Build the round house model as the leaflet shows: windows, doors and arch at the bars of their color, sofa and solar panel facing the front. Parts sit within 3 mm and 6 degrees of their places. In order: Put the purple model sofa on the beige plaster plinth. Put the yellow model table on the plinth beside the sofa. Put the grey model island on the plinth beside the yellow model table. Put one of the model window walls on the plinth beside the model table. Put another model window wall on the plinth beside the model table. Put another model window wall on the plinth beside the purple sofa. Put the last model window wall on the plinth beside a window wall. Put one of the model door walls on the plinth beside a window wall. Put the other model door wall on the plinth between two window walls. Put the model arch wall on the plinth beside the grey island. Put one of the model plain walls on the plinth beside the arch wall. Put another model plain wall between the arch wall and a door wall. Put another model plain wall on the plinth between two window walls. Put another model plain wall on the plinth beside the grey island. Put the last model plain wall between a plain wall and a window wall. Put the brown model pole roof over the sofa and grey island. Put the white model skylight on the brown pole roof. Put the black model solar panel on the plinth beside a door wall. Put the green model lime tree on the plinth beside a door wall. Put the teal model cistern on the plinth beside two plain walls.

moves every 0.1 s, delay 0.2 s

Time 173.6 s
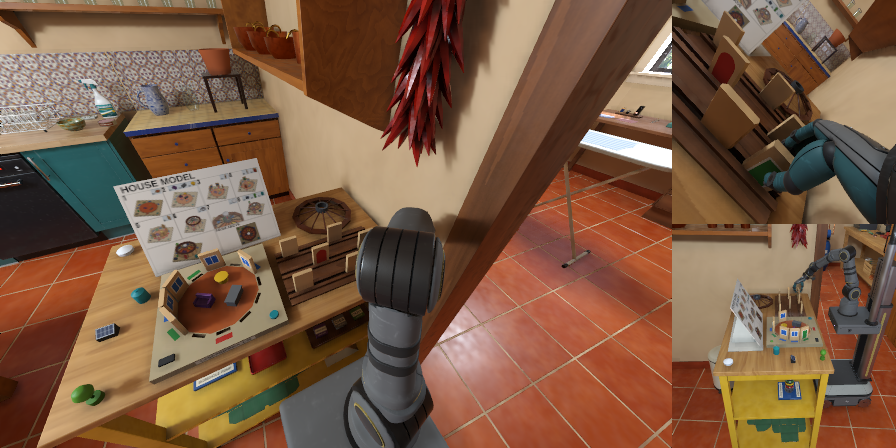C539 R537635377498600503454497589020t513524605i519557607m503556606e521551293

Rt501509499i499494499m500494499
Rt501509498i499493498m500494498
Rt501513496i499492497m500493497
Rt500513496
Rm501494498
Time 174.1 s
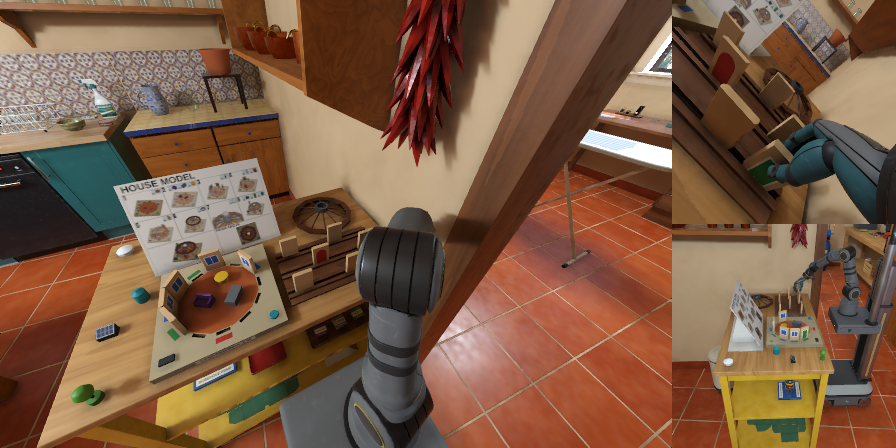C539 R537634377498600503454497589008t514531605i518551606m503551605e521551293

Rt499514496i500493498
hold
hold
R500491501
R500481501
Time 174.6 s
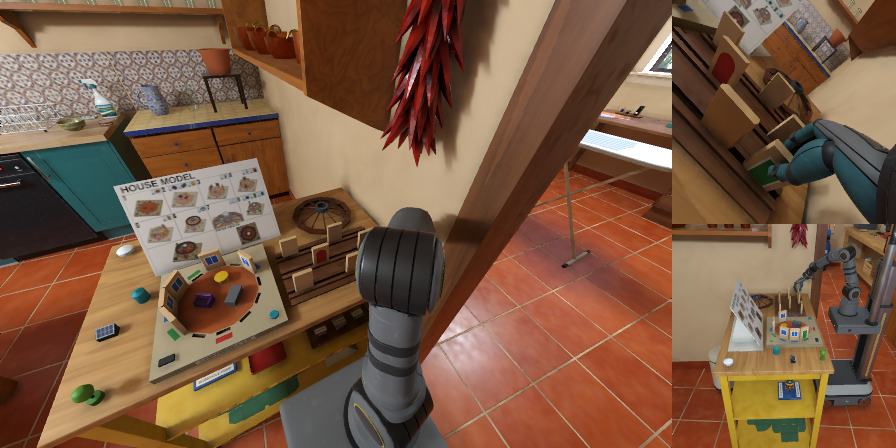C539 R537634377498600503454497589007t513531605i518551606m504551606e521551293

R500471500
R499465500
R493456499500499500500
R484450499500498500500
R468454497500497500500
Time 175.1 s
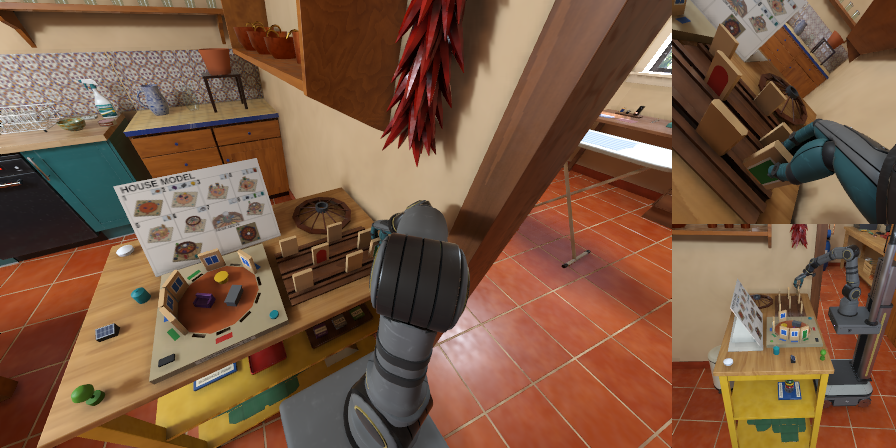C539 R537626377498600503454497589007t513531606i518551606m504551606e525550287

R453465495500495500500
R441479493500494500500
R437488493500493500500
R435494493499493500500
R435496493499493500500
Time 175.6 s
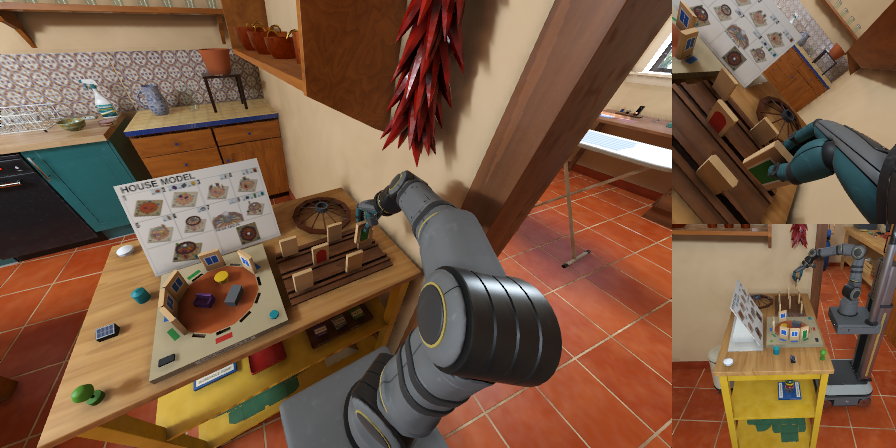C539 R519608375498600503448497586007t513531606i518551606m504551606e535549275

R435498492500493500500
R435497492500493501500
R435497492500493501500
R435497493500493501500
R435497493500493500500
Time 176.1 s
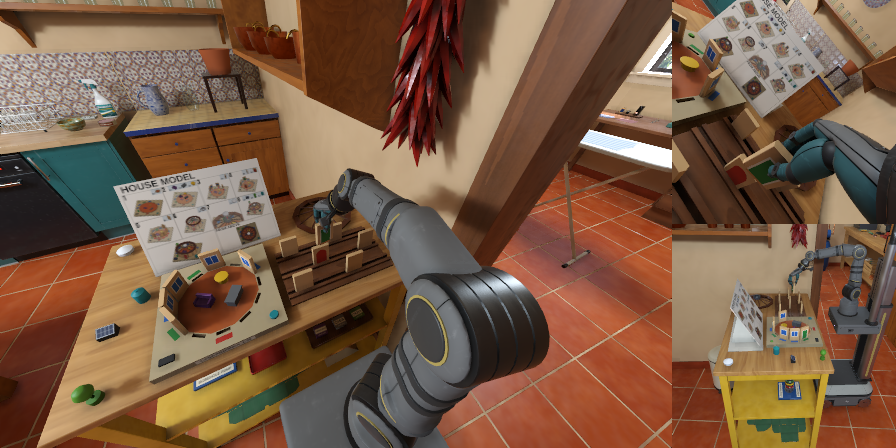C539 R492606372498600503440497580007t513531606i518551606m504551606e532549277

R435497493500493500500
R435497492500493500500
R436497492500493501500
R436497492500493501500
R436497493500493501500
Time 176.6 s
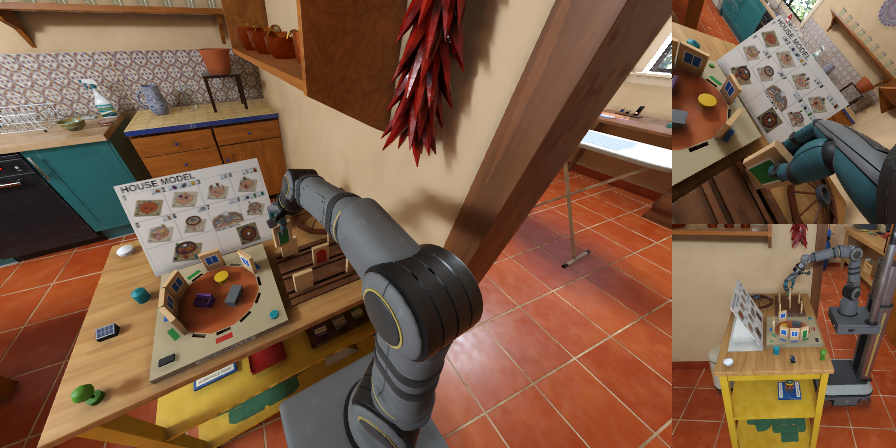C539 R462604368499600502432498573007t513531606i518551606m504551606e521549283

R435497493500492501500
R435497493500492501500e460514513
R436497492500493501500
R436497492500493500500
R436497493500493500500
